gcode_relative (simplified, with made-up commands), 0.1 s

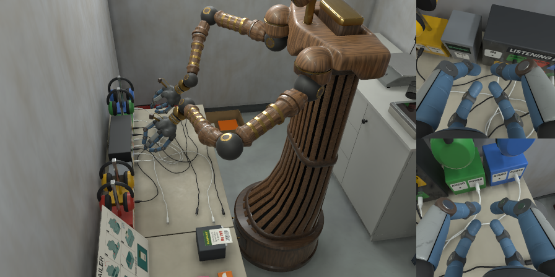R 751 -308 130, 74 -14 -66, -61 -56 -56, 31, tips 0 -25 179, 25 0 179, 0 25 179, -25 0 179. L 799 94 174, 71 13 -69, 62 -57 54, 30, tips 0 26 179, 25 0 179, -2 -24 179, -24 -3 179. Base. Camera 724 1539 1381, -12 -76 -63, -99 15 1

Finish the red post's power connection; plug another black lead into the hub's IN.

T1 G91 G1 X-21.0 Y-0.9 Z2.0 A0.7 B1.3 C-3.7 S31.5
T2 G91 G1 X-7.2 Y18.6 Z-0.9 A-0.6 B1.4 C3.4 S31.1
